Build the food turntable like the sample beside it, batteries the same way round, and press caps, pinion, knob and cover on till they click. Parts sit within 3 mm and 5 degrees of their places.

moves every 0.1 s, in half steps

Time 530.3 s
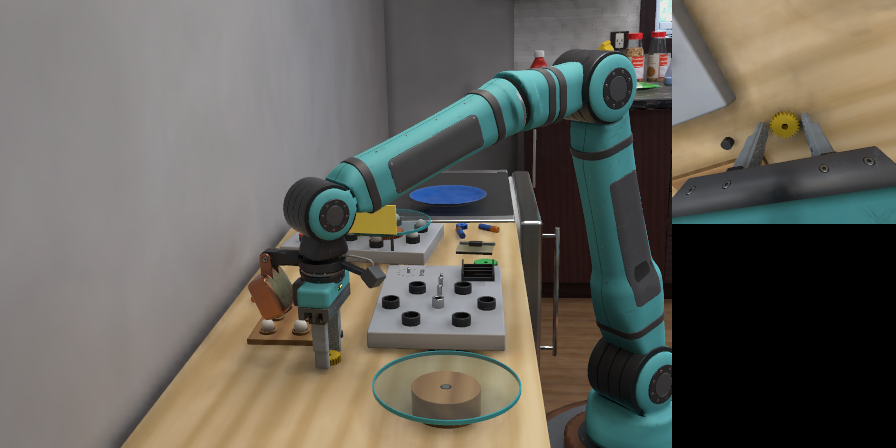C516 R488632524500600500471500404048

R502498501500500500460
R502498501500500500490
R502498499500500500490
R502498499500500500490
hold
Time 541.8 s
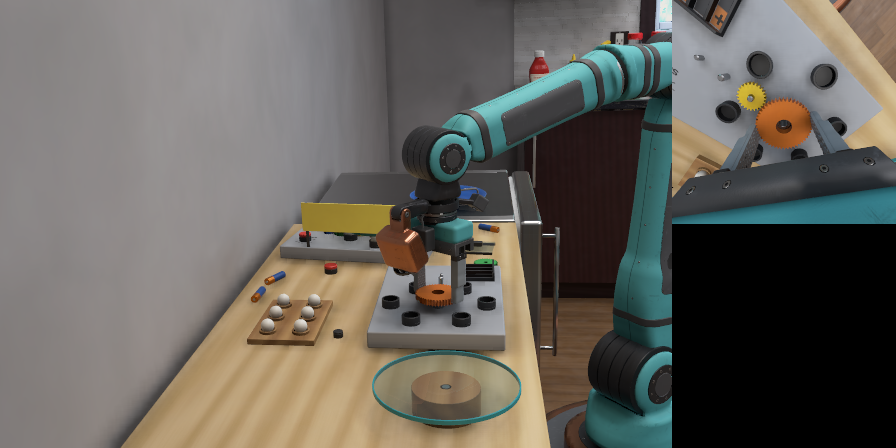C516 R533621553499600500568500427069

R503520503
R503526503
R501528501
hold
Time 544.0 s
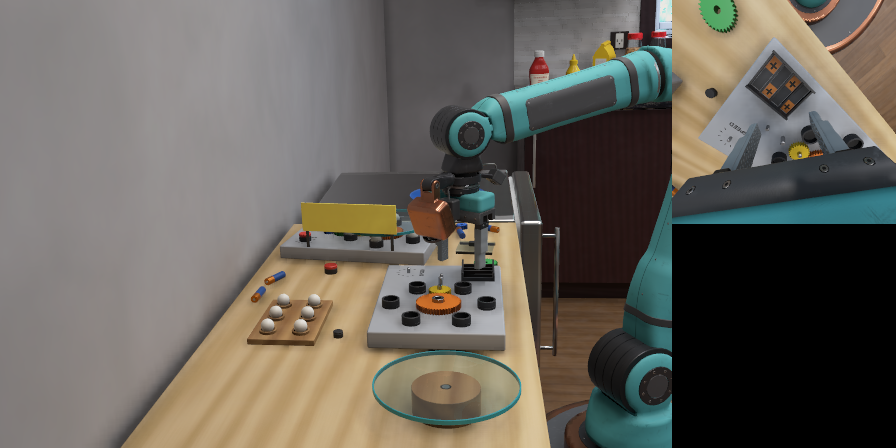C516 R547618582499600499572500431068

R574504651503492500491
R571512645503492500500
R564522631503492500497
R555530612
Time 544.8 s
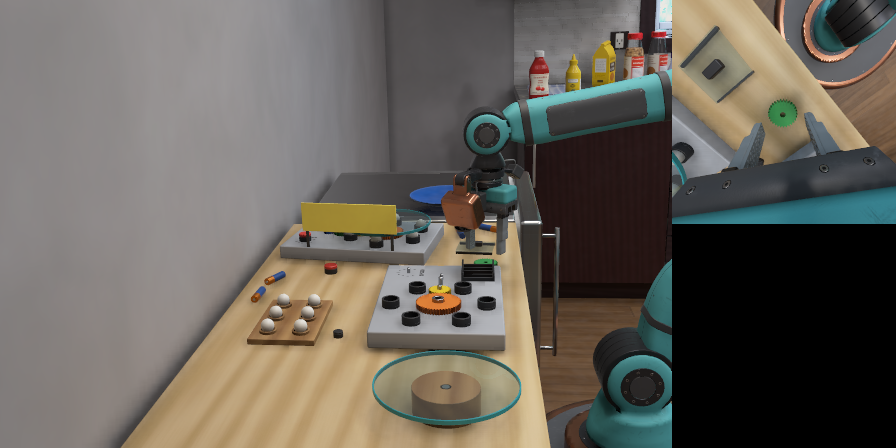C516 R564624618499600500577500436056

R505504506500500500500
R501500502
hold
hold
hold
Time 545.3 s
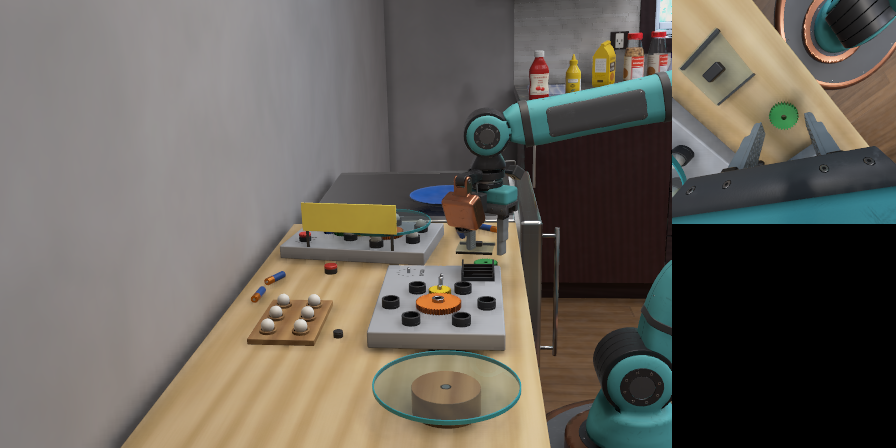C516 R564625619500600500577500436056

hold
R499500498
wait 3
R500508500500504500500
R500518500500508500500
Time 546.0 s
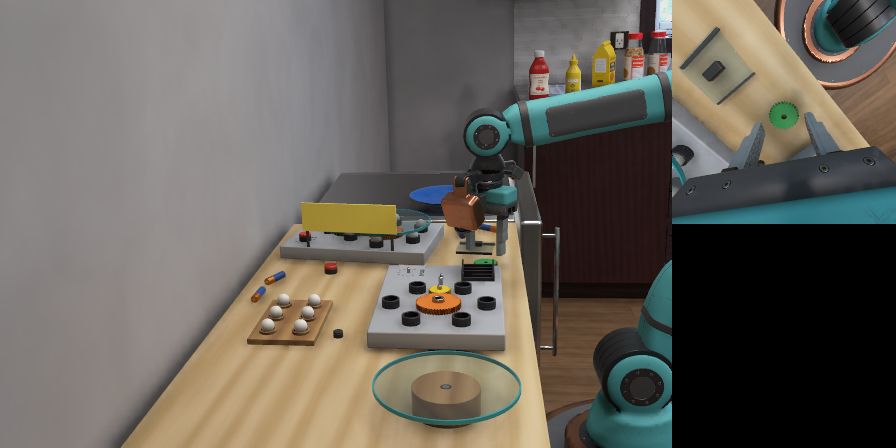C516 R564625618500600500576500436056

R500530500500510500500
R502534499
R501532499500504500500
R501524499
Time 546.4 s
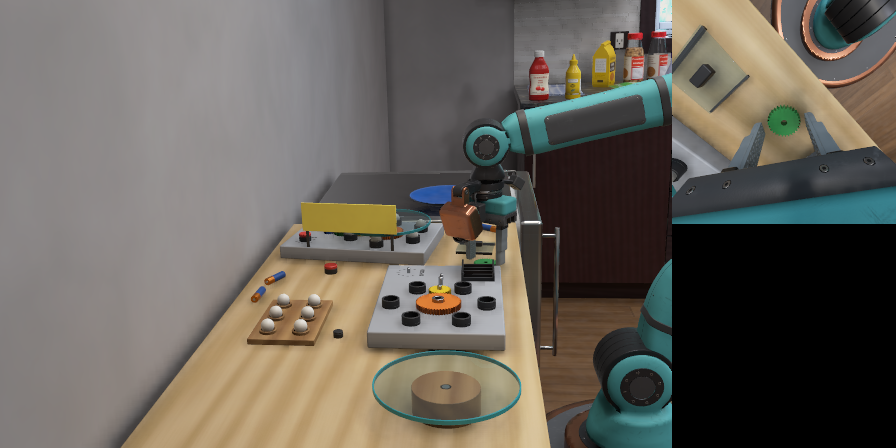C516 R564631618500600500573500432056

R500514500
R500506500500500500460
R501502501500500500460
R503500500500500500460
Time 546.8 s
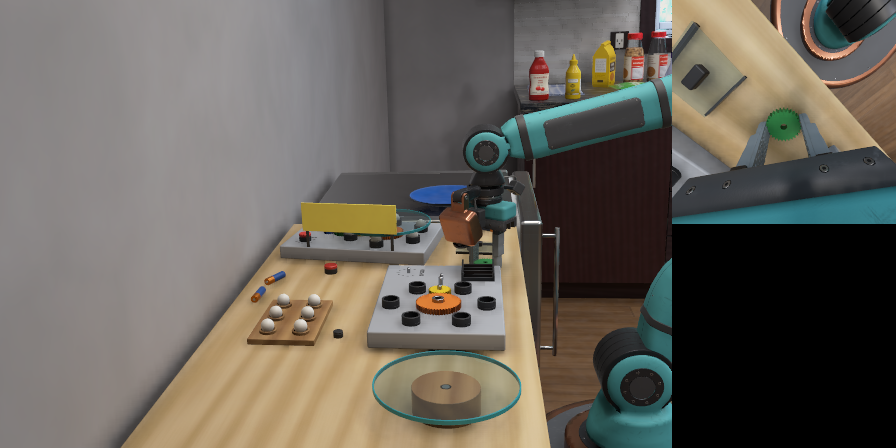C516 R564633618500600500573500432042

R501500499500500500490
R501500499500500500490
R500500500500500500490
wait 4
R496474490500496500500
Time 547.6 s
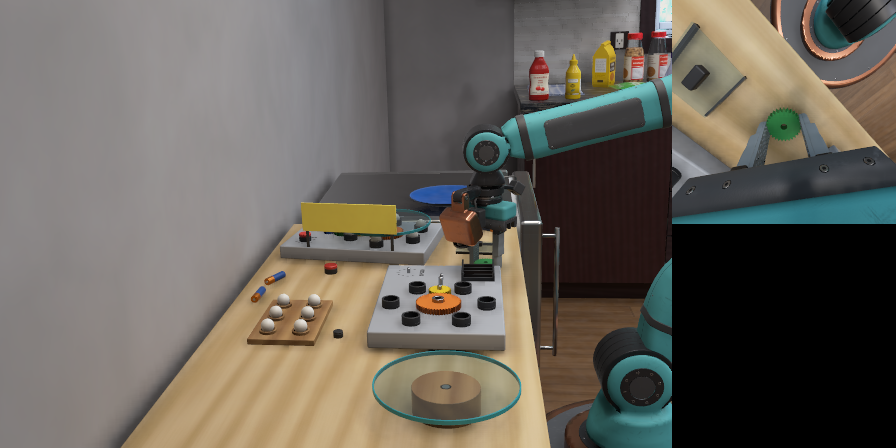C516 R564633619500600500573500432041

R487446477500492500500
R471418454500482500500
R456412430500474500500
R438434403500462500500
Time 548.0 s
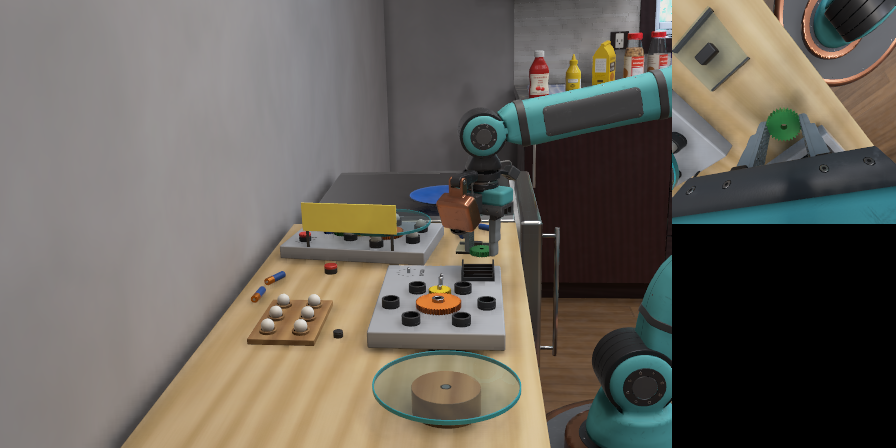C516 R560622613500600500579500438041

R423462380500454500500
R414488365497446500500
R413500361497446499500
R422504374497450499500
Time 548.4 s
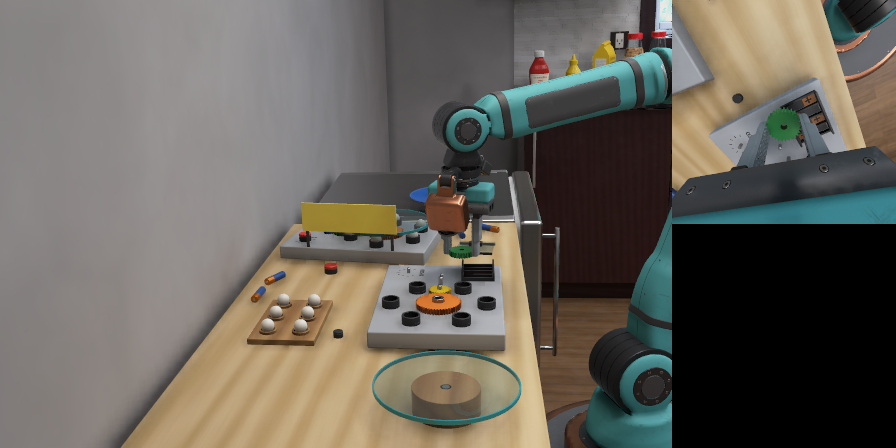C516 R547618593500600501592500462041

R434506391498458501500
R453504421498470501500
R469504446498480501500
R484502473
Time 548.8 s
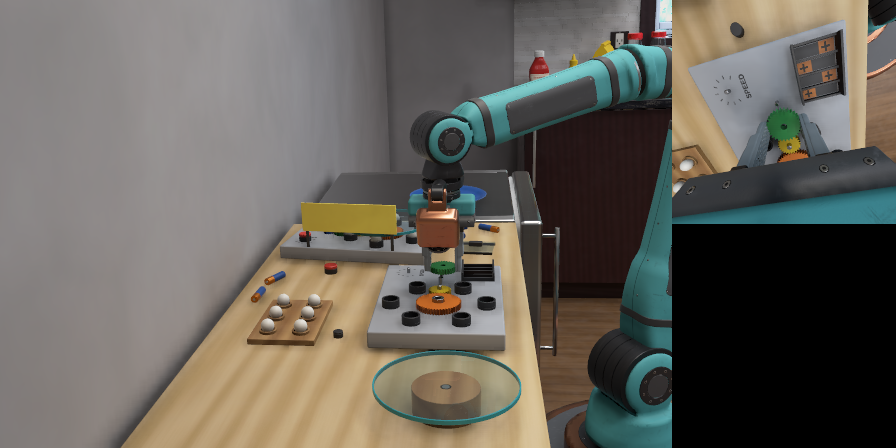C516 R538619578500600500598500481041

R493500487
hold
hold
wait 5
R504498501
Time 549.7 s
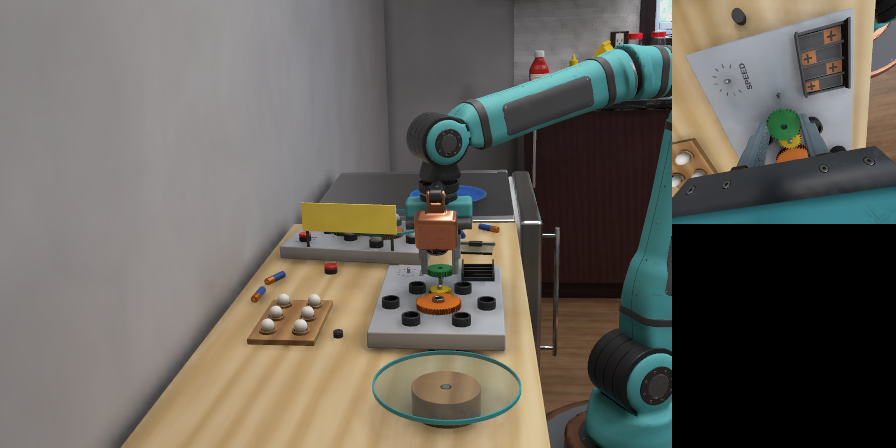C516 R537619576500600500599500483041

hold
hold
R502500500
R502504500
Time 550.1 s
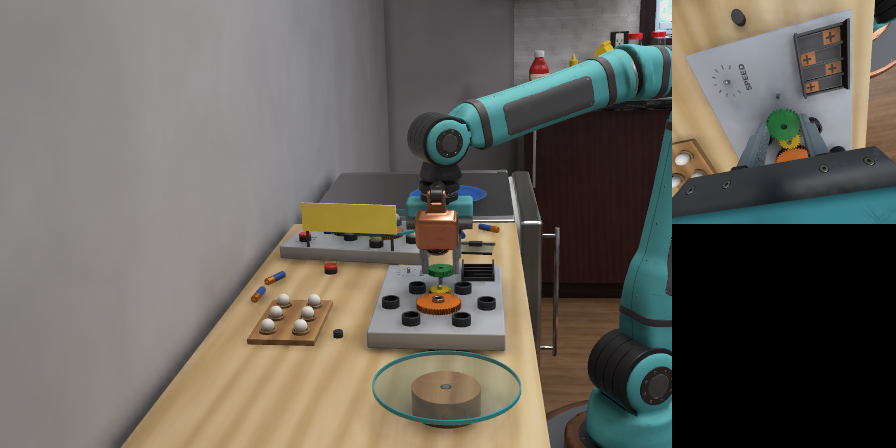C516 R537619576500600500599500483041

R502508500
R502510500
R502514500
R502516500
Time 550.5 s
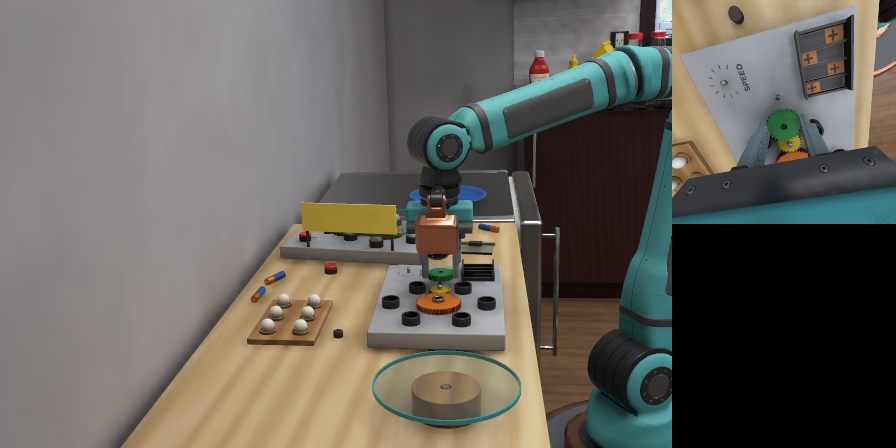C516 R537621576500600500599500483041

R502518500
R502518502
R502514502
R502510502
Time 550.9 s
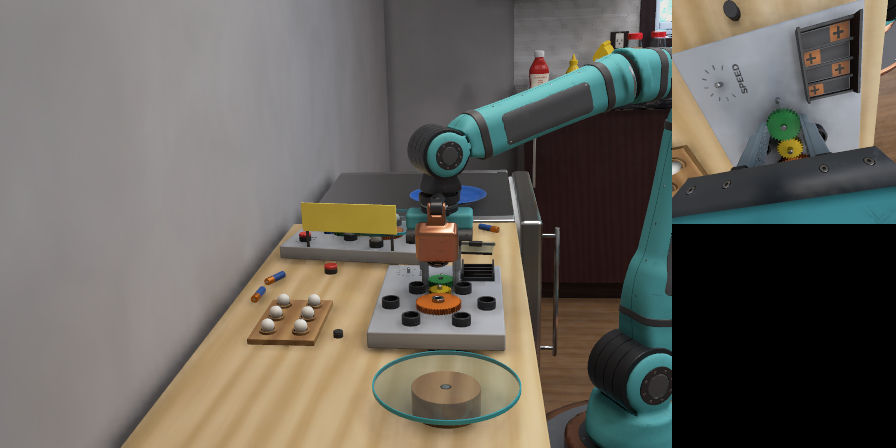C516 R537624576500600500599500483041

hold
R502502500
hold
hold
hold
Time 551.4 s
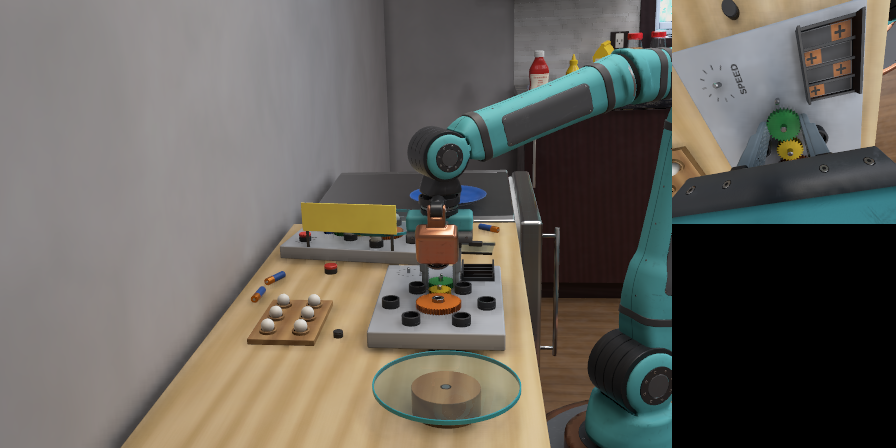C516 R537625576500600500599500483041

R502498500500500500510
R502498500500500500509
hold
hold
R502492502
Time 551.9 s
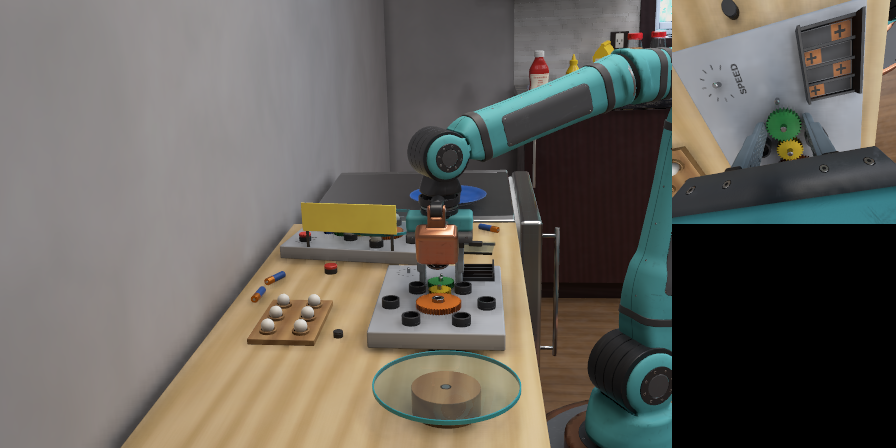C516 R537625576500600500599500483050

R502482502
R502470510
R502462524
R500464549
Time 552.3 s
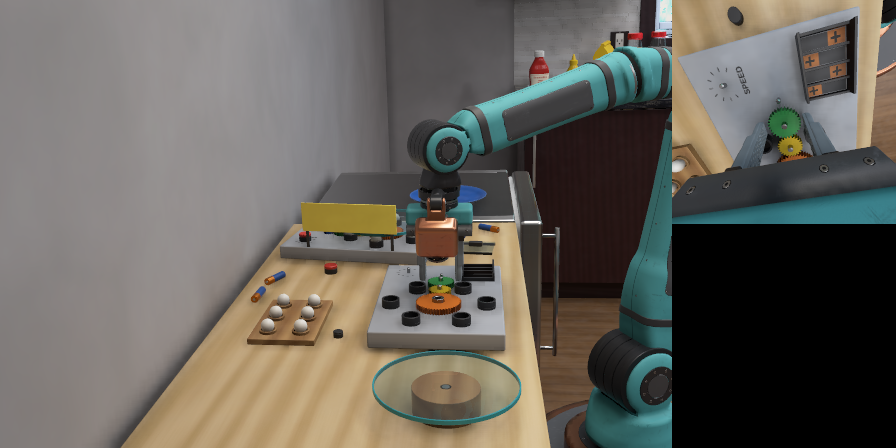C516 R537622577500600500599500483050

R499478577
R498494608500500502497
R498512630
R499520634502500502478
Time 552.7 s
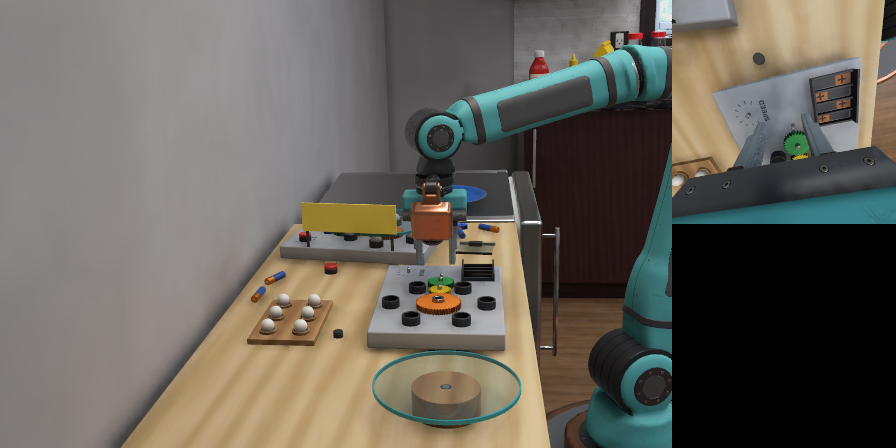C516 R537619590500600499599500483047

R501526624
R500526595
R501520565
R500514536
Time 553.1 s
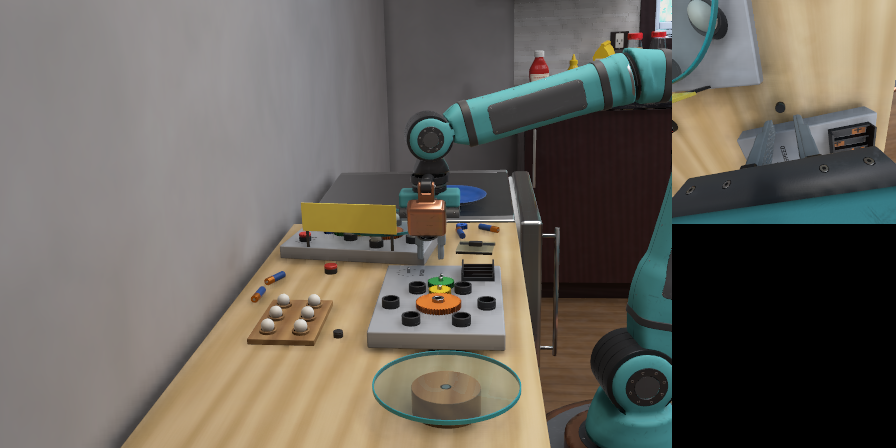C516 R536624610500600499599500483027

hold
hold
hold
R502498500
hold
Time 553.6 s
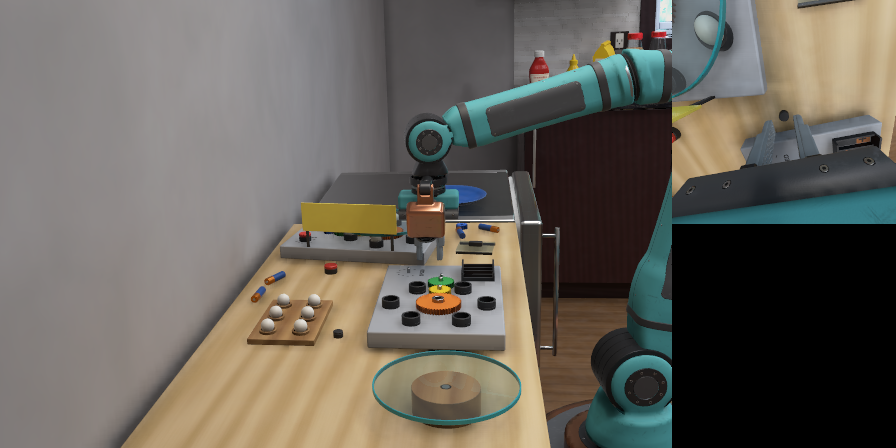C516 R536625612500600500599500483027

R502500500
R502508500
R502518500
R502528500
R502534500
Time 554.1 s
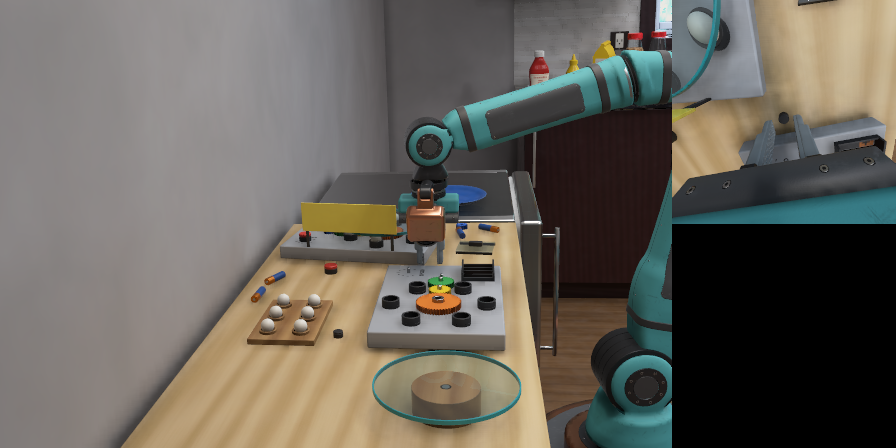C516 R536627612500600500599500483027

R500530500
R502524500
R502514500
R502506500500500500473
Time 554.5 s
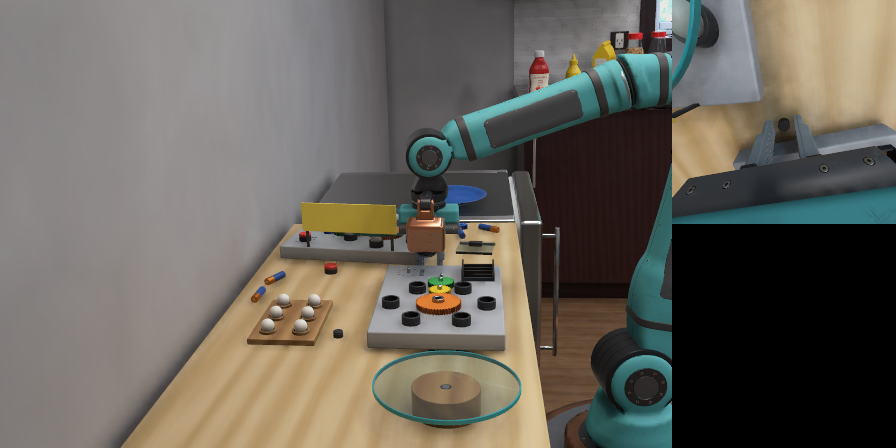C516 R536632612500600500599500483027

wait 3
R502500500
hold
hold
R502488500
R502474498
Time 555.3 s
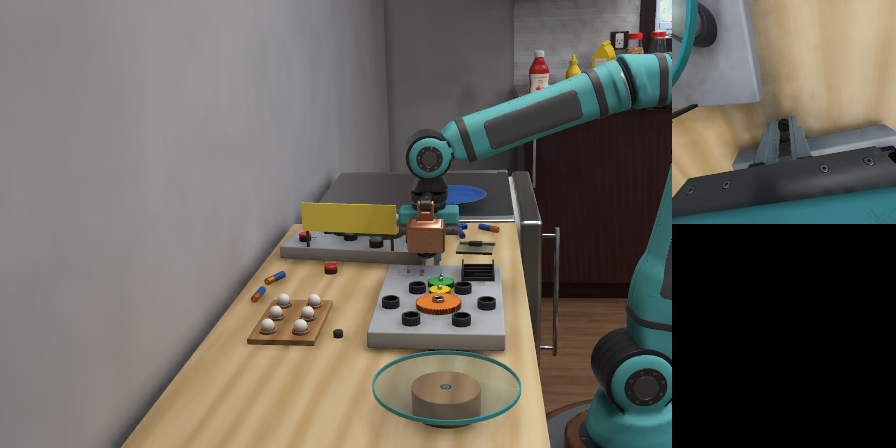C516 R536632612500600500599500483015

R502452487
R501436473
R503430447
R504434420
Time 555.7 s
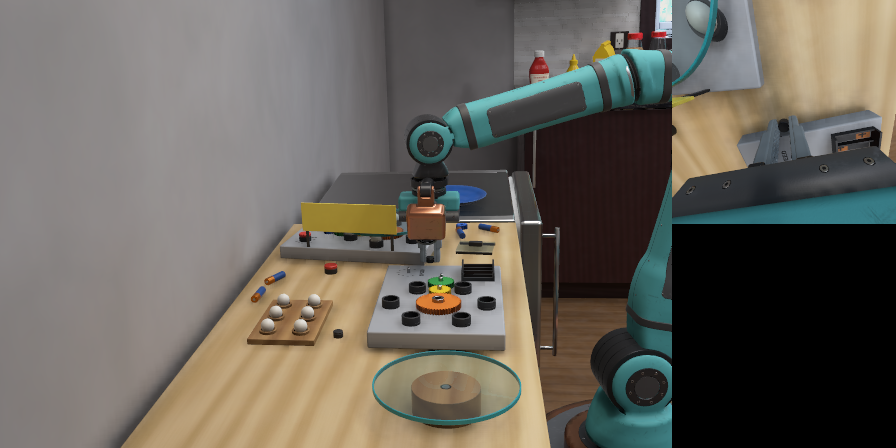C516 R536624608500600500599500483015

R505454388
R505474367
R505492367
R506502381
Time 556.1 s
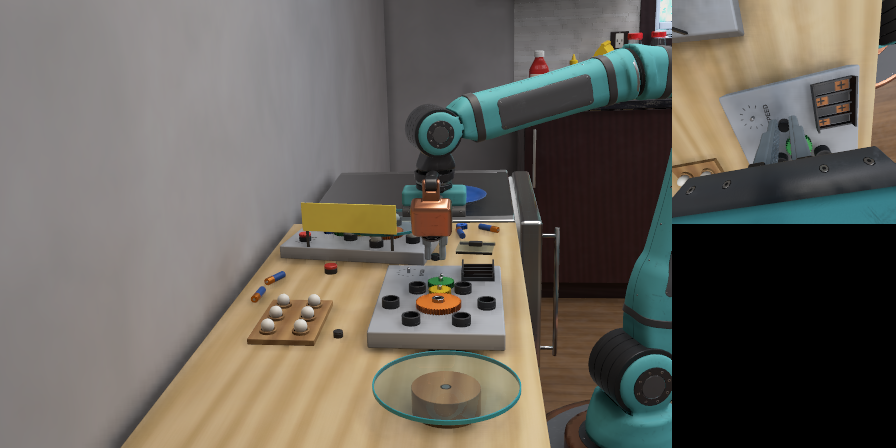C516 R537618592500600501599501483015

R505504412
R504504440
R502502467
hold
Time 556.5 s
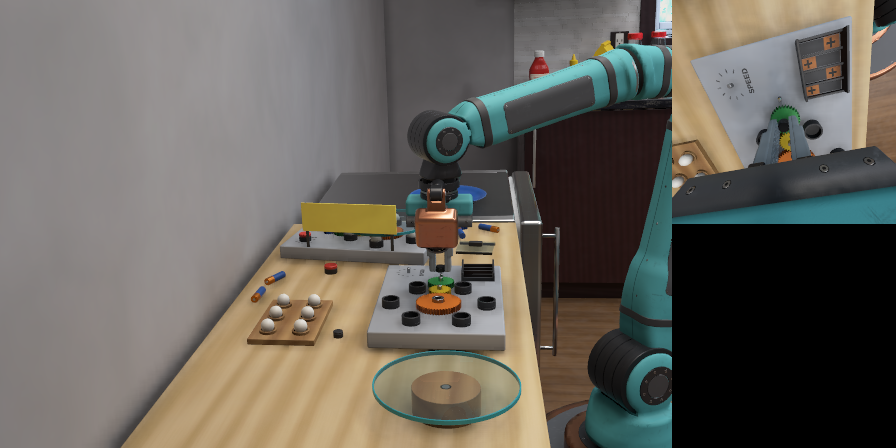C516 R537619577500600500599500483015

hold
hold
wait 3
R502502500
R502506500
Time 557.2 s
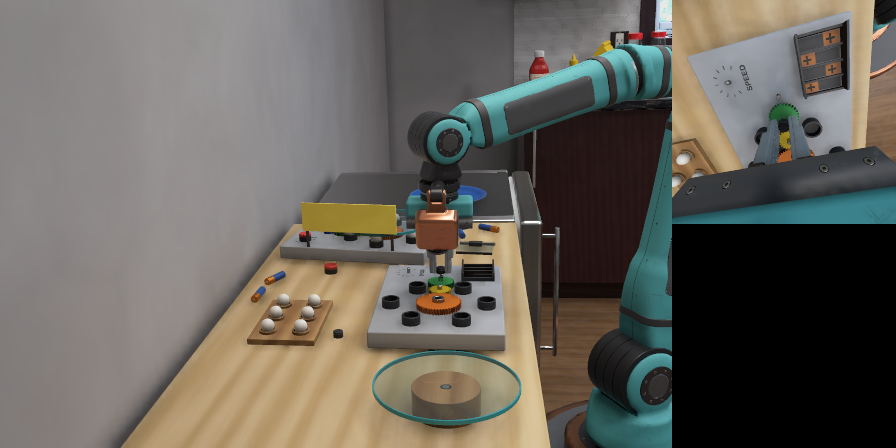C516 R537619576500600500599500483015

R502510500
R502510500
R502512502
R502512502
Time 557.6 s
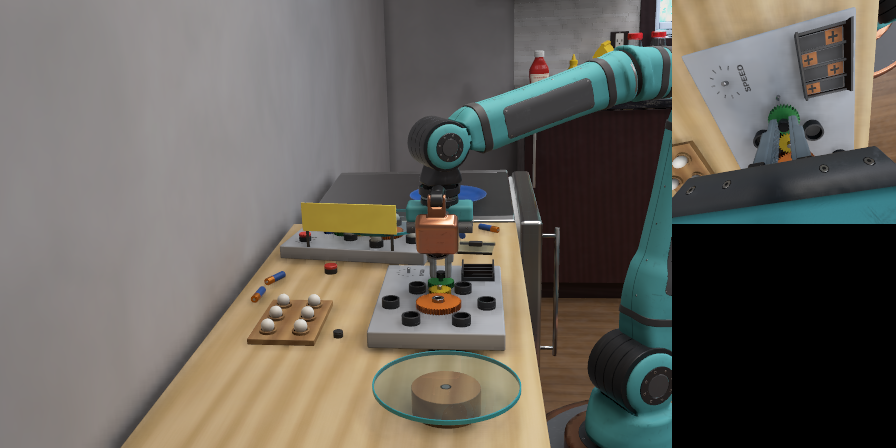C516 R537621576500600500599500483015

hold
R502504500
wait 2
R502508500
R502516500
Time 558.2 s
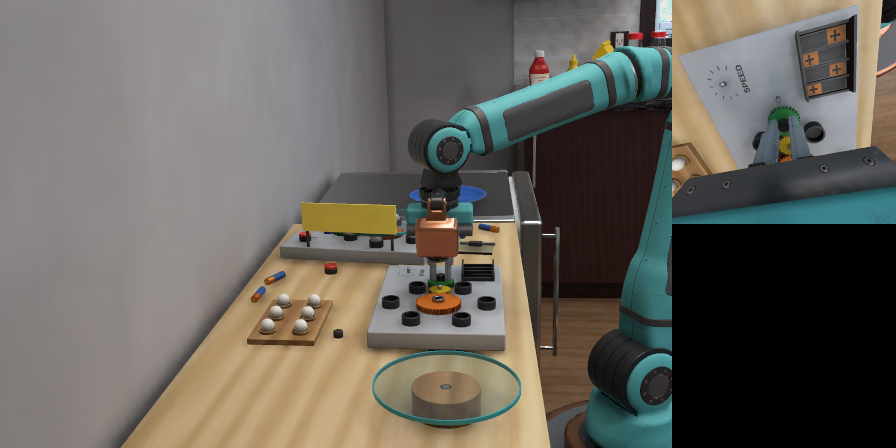C516 R537622576500600500599500483015

R502524500
R502530500
hold
hold
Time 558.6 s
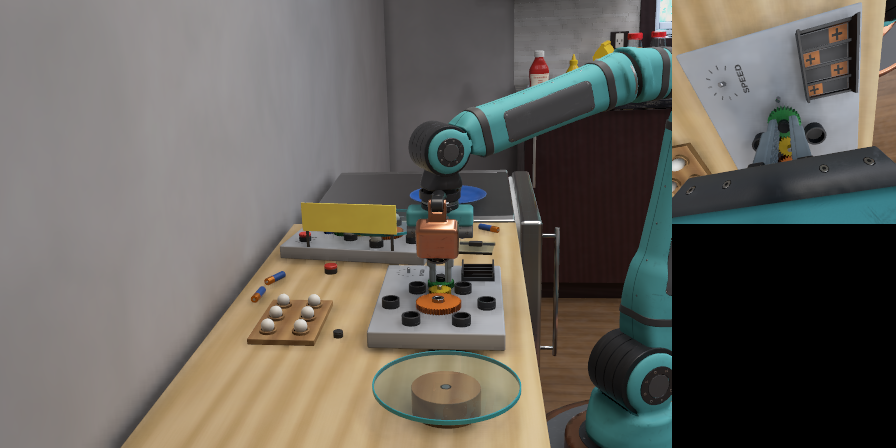C516 R537623576499600500599501483015

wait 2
R502516502
R502508502
R502500502
R502494500
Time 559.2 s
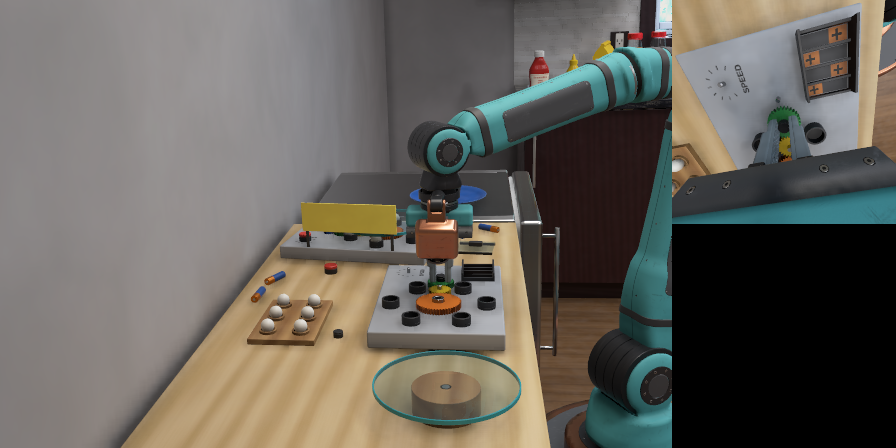C516 R537623576500600500599500483015

hold
hold
hold
R502496502
R502498502500500500510
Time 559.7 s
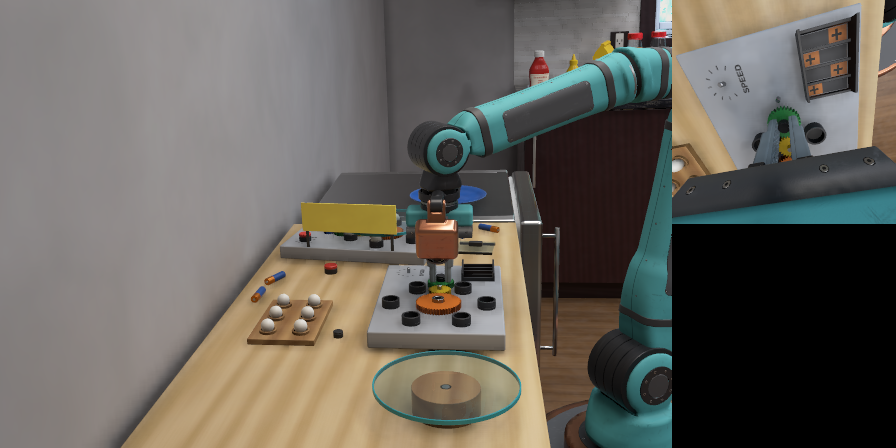C516 R537623576500600500599500483015

R502498502500500500507
hold
hold
R502496500
R502484498500498500500
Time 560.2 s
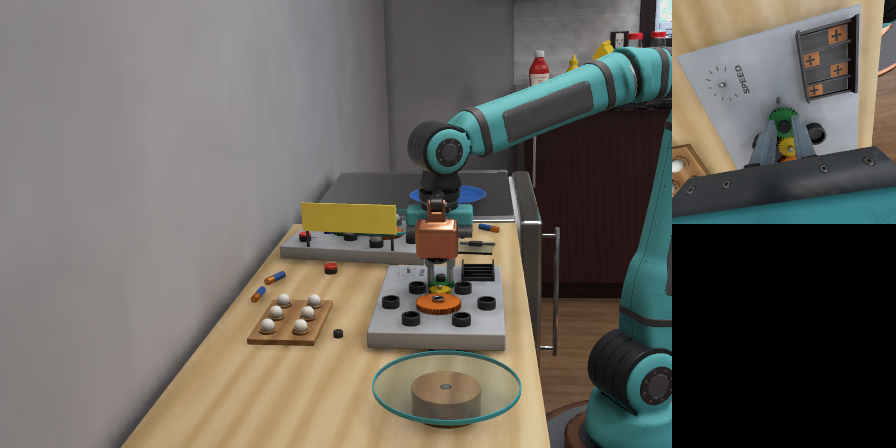C516 R537623576500600500599500483022

R497472494500496500500
R481466485500486500500
R463468474500472500500
R437480455500452500500
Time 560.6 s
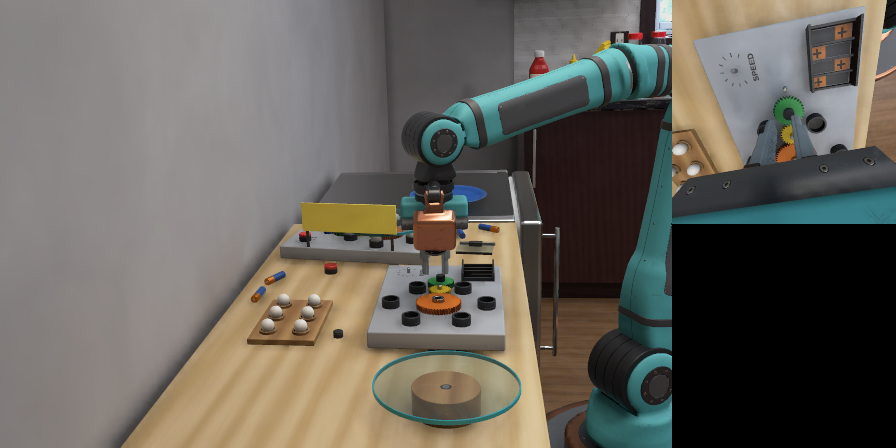C516 R535618575500600500599500489022

R413488439500434500500
R389496424500416500500
R373500412500406500503
R368504409500400500500
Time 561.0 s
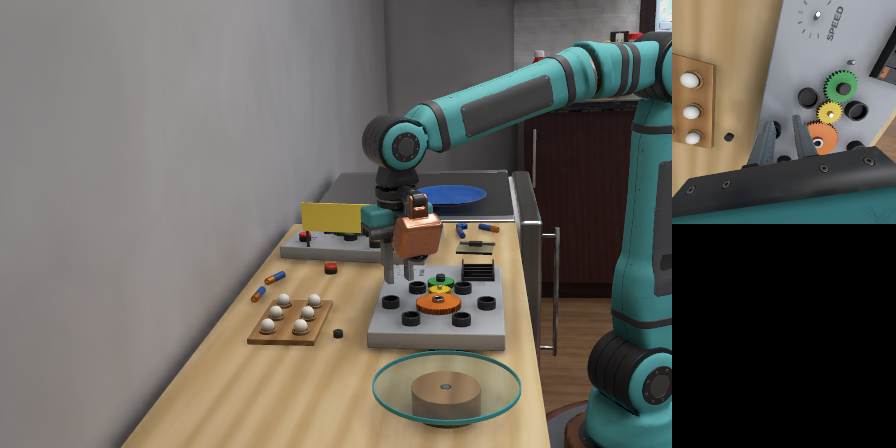C516 R515617561500600500592500538025

R370512408500402500500
R385524418499412502500
R403534433499426502500
R430534453499446501500
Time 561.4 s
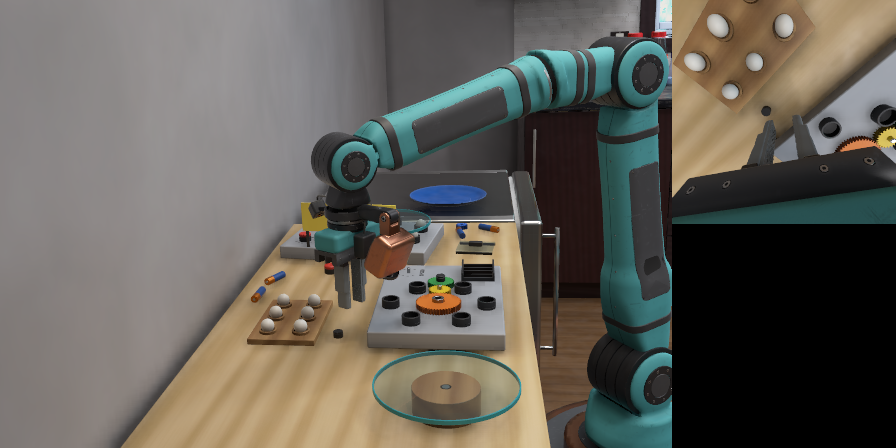C516 R496622548500600500563500577025

R455528468499464501503
R478516484498480501500
hold
R500500500
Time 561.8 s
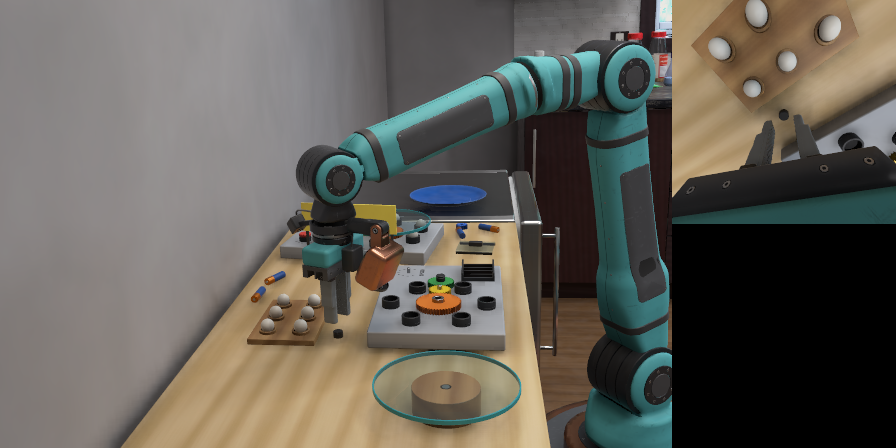C516 R492625545500600500553500585028

hold
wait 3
R501506502
R501518502
R501528502
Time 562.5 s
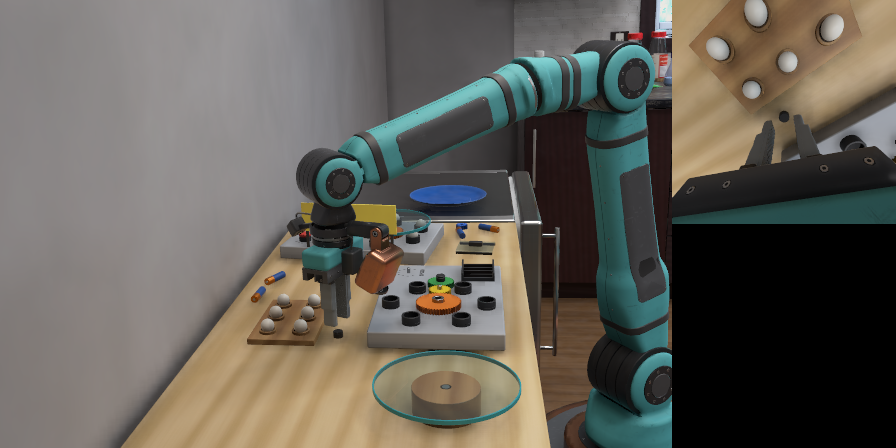C516 R491627545500600500553500585028

R503534501
R503530501
R503524501
R501514502
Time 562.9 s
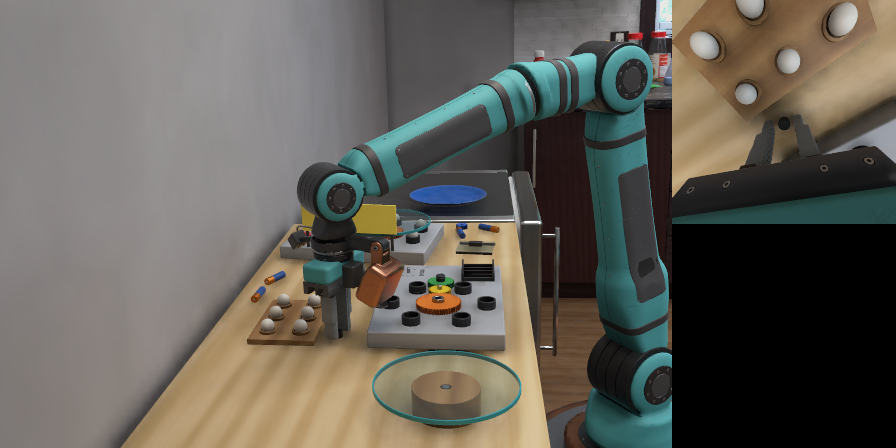C516 R491632545500600500553500585028

R501504502500500500472
R501500502
R503498501
hold
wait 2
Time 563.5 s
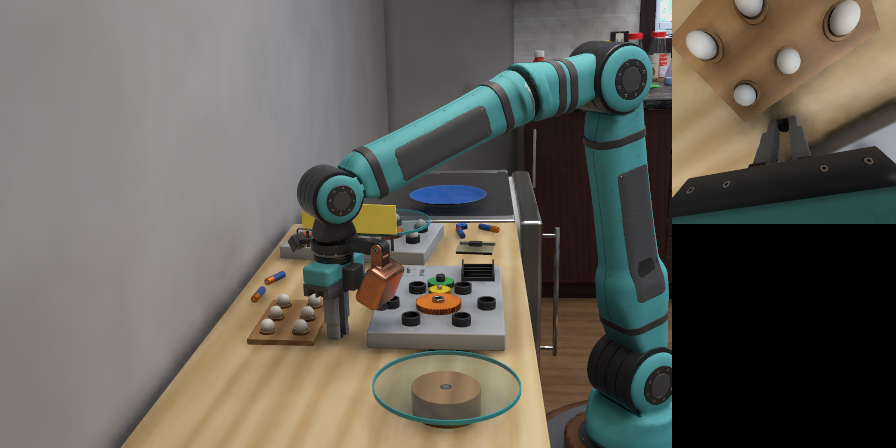C516 R491632545500600500553500585015

R511478507
R525458513
R551430525
R575416536
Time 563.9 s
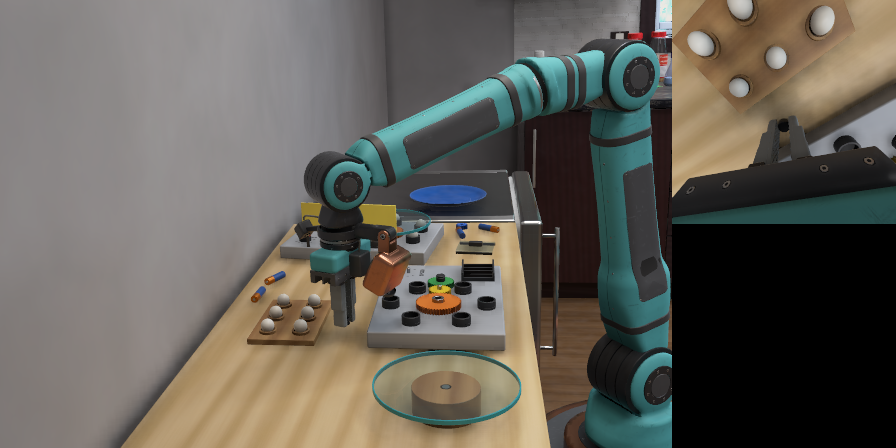C516 R496626547500600500553500585015

R605428550
R626450560
R641478567
R643492569
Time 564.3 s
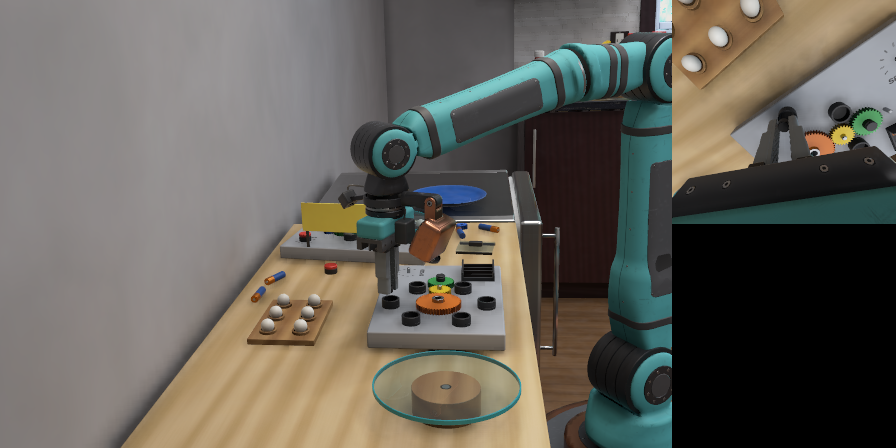C516 R516618557499600500553501585015

R629500563
R610502554
R579502540
R554500525
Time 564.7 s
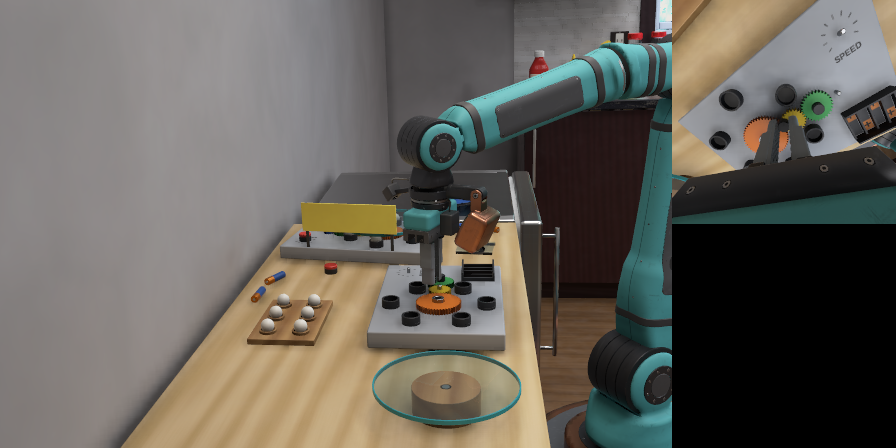C516 R533619565499600500553501585015

R530500514
hold
hold
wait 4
R502502499
